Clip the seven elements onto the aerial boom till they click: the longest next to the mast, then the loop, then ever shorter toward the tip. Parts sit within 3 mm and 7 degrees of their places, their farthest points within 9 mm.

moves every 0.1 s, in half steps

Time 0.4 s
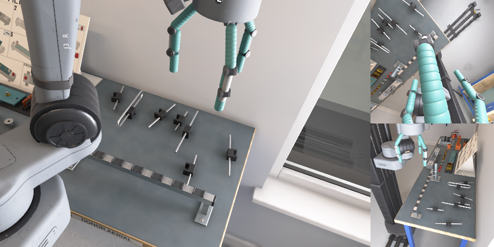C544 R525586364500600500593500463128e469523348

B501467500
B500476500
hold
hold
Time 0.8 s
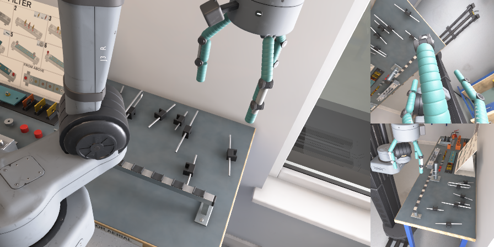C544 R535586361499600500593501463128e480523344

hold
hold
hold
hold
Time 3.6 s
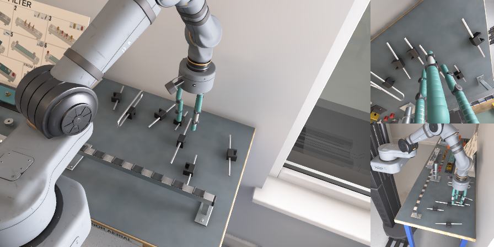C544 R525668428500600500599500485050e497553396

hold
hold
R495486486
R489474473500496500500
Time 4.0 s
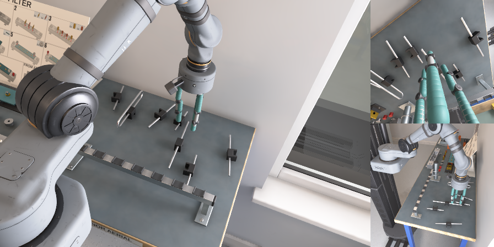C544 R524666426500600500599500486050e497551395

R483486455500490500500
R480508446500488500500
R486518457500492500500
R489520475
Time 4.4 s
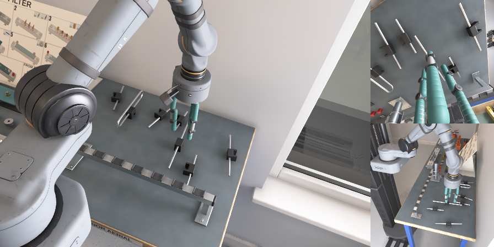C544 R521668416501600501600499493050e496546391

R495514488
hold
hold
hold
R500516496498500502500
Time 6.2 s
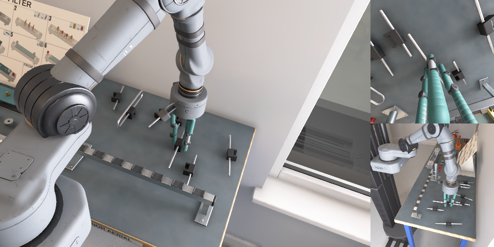C544 R520680415499600500600501493030e500554394

R500500500500500500466
R500498500
R496484498
R489464495
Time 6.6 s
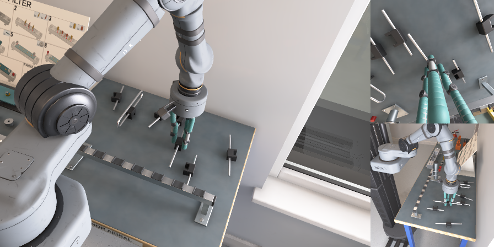C544 R519677415500600500600500493028e500553394

R471444487
R448432479
R433430475498502500500
R427436471
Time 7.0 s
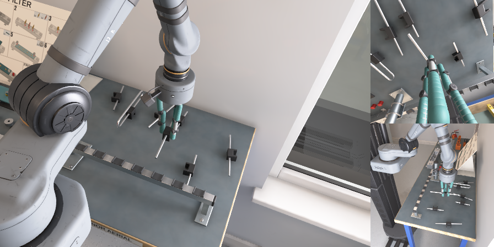C544 R510664411500600500600500492028e488540387

R423446470498504502500
R418454468
R414462466498504502500
R410470465498506500500e420472464
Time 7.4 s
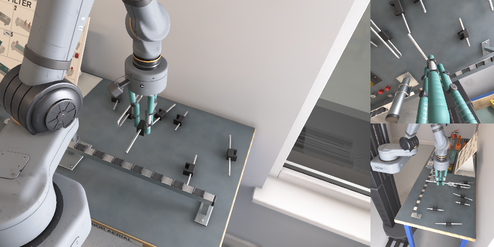C544 R489653403500600500599500489028e472530379

R410478465e416478466
R408484463498504502500e414484466
R408490463498504502500e416490466
R408496463e418494468
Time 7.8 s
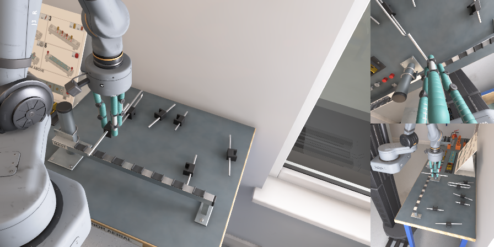C544 R469650395500600500599500486028e453526370

R416502466e425498473
R427506469e435502478
R443510476e454506485
R462512484e471506491
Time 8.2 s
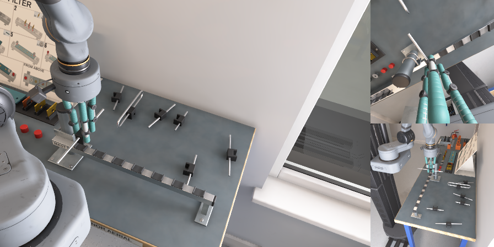C544 R455651389500600500599500486028e438526365

R483508492
R496502498
R500500500
hold
R500502500
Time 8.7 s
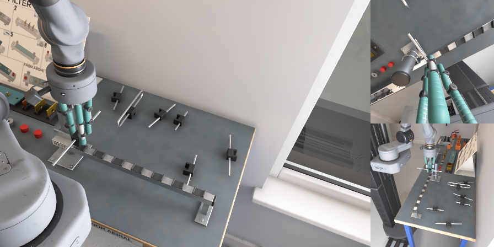C544 R453652388499600500599501486028e437527365

R498508504500502500500
R497516506
R497520508
R499520508502500498500e501516514
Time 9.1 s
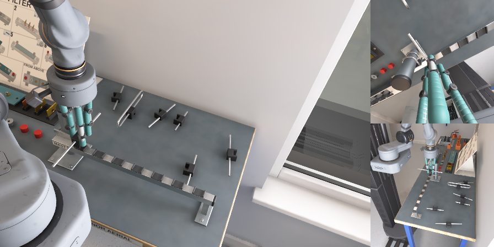C544 R452655389499600499599500485028e438528368

R498518504e499514508
R498516500e501512508
R500516500500500500500e503512508
R502516500e505510508
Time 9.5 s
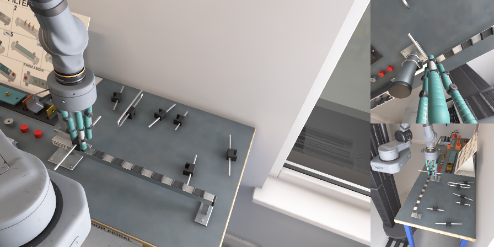C544 R452659390500600500599500485028e439531370

R500516498e505514508
R500518500e505516510
R500516500e503512506
R500520500e503514506
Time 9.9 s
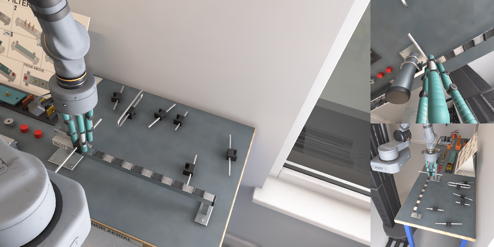C544 R452661390500600500599500485028e439533371

R500524500
R500526500
R500528500
hold
hold
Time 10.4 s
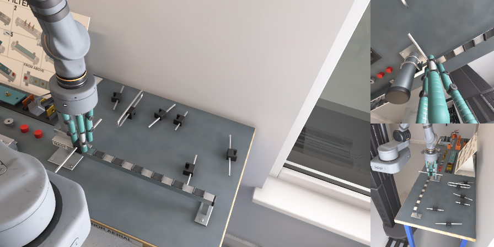C544 R452661390500600500599500485028e439534371

R500512500e498510498
R500500500e488502485
R500496500e491498489
Re496496496
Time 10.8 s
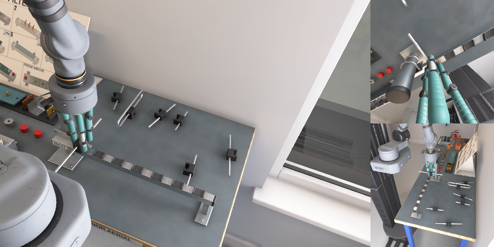C544 R452661390500600500599500485028e438534369

hold
hold
hold
R500502500500500500510
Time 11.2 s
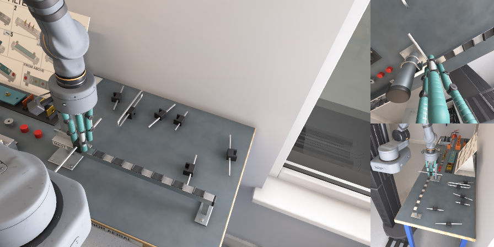C544 R452661390500600500599500485028e437534369

R500504500
hold
hold
hold
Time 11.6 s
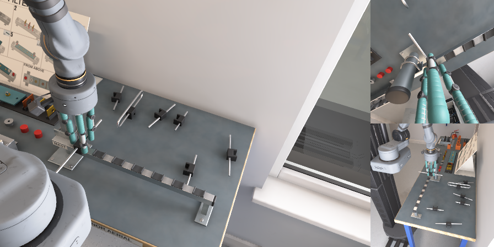C544 R452661390500600500599500485038e438534369

hold
R500494500
R500488500
hold
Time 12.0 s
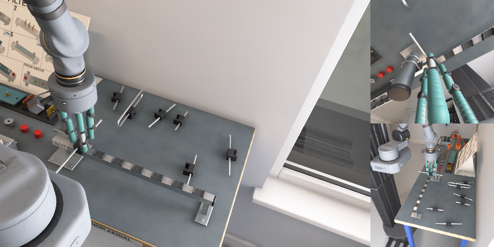C544 R452660390500600500599500485038e437533368

R500498500
hold
hold
R500500500500500500462
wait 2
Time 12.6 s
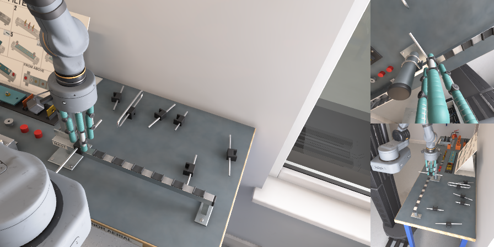C544 R452659390500600500599500485033e437533368

hold
hold
hold
hold
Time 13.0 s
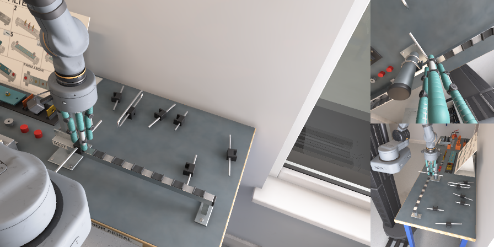C544 R452659390500600500599500485028e437533368

hold
hold
hold
R498490500
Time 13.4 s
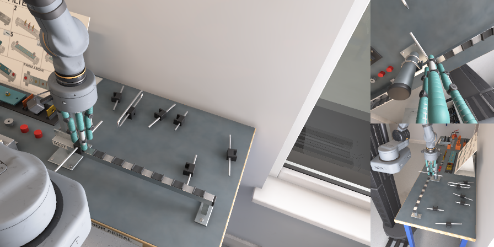C544 R452659390500600500599500485028e437533368

R498480500
R500476500
R500476498
R502484500500502500500
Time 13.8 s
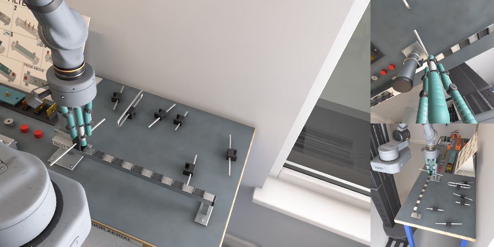C544 R452655390500600500599500485027e435530365

hold
hold
hold
R500500500500494500500
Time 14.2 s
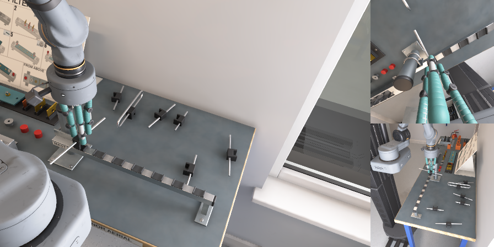C544 R452654390500600500599500485027e435530365

R500502502500490500500
R500504502500488500500
R500506502500490500500
R500510500500494500500
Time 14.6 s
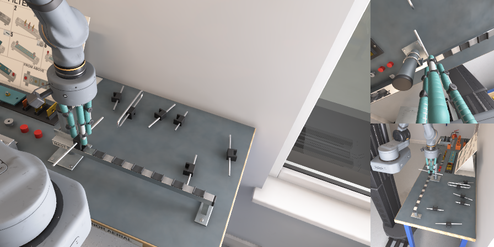C544 R452655391500600500600500492027e435531365

R500514500
R500514500
R500514500
R500516500
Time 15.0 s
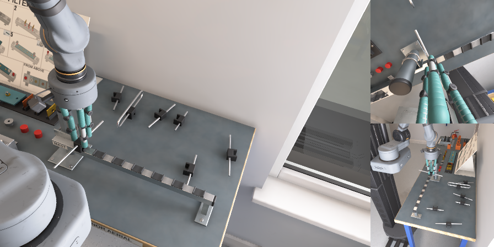C544 R452658390500600500600500494027e437532368

R500518500
R500520500500502500500
R500520502
R500524502
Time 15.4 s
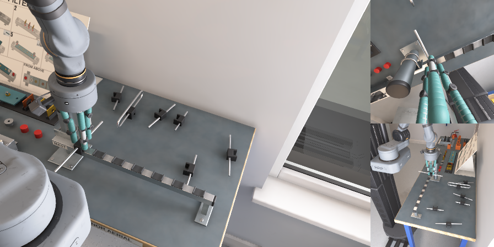C544 R452660390500600500600500495027e438533369

R500526502
hold
R501502506500500500500
hold
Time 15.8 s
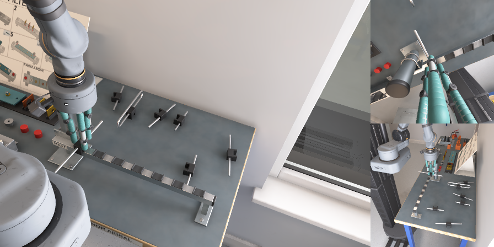C544 R452660390500600501600500495027e437533368

hold
hold
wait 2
R500502504
R502500502
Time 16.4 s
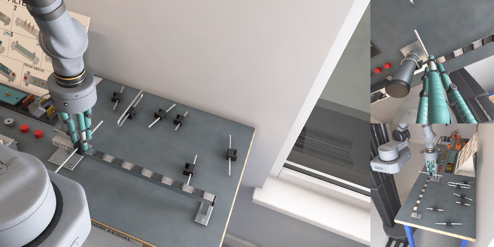C544 R452660390500600501600500495027e437533368

R502500500
R502496500
R502494500
hold
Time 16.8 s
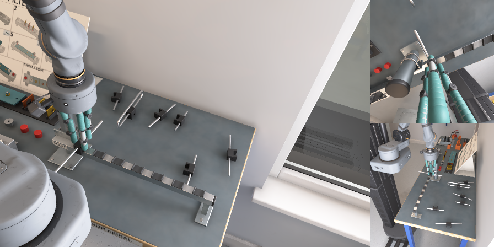C544 R452660390500600502600500495027e437533368

hold
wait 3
R502494500498500500523
hold
hold
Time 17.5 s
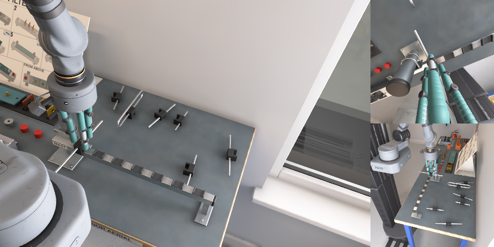C544 R452659390500600501600500495036e437532367

hold
hold
hold
R500492500
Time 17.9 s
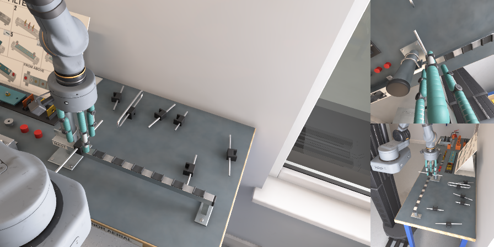C544 R452659390500600501600500495050e437532367

R500478500
R512464501
R540452502
R558458518
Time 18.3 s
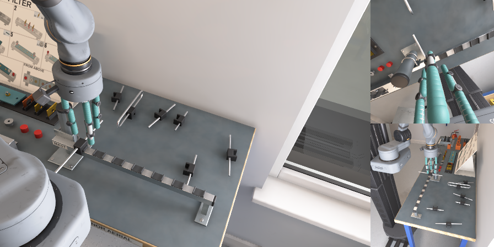C544 R458650391501600501600500495050e436529363

R560480554498504502500
R551504583
R542518596498504500500
R534524599500506500500e533544569
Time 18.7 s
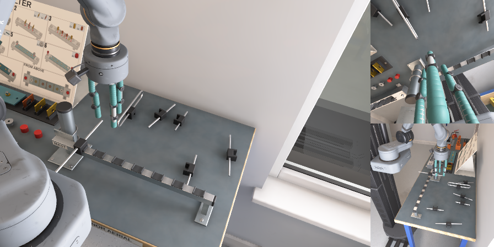C544 R468650406499600499600500493050e444533374

R530528597502506500500
R526530596502506500500
R524534598
R522538594502502500500
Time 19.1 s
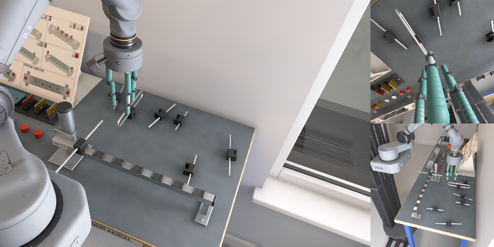C544 R475658430499600498599501488050e452544390

R519538585
R515534569
R513530551
R509522531
